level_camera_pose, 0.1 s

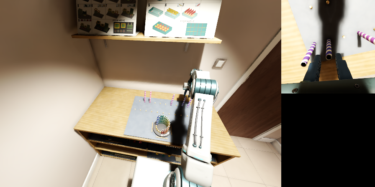R 425 584 634, 1 100 0, -95 1 32, 28. Base. Camera 1549, 0 66 75, 100 0 0
R606646408501600500405501532028 B500500500

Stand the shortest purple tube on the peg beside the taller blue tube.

R606648408501600500405501532028
